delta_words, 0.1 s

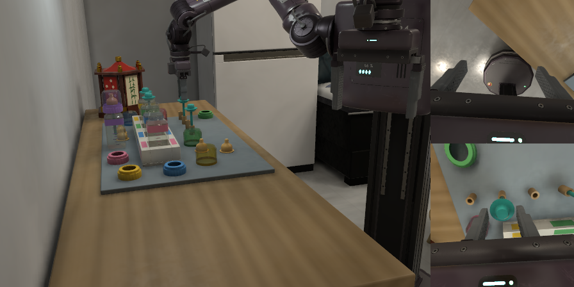R -122 271 1427, 0 100 0, 24 0 -97, 44. L 253 154 670, 0 100 0, -77 0 63, 110. Base. Camera 384, -1 30 95, 100 3 0

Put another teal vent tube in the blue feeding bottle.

R right 0 close 26 L right 0 tipaway 0
